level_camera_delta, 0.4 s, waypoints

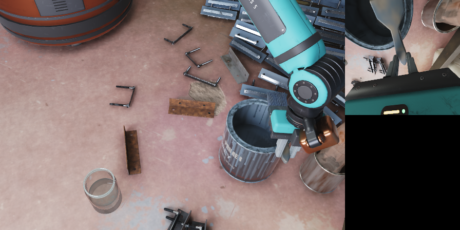R 271 649 368, 0 99 -11, 100 -1 -8, 21. Camera 872, 0 80 59, 100 0 0

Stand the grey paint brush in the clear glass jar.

R381395480466482477480
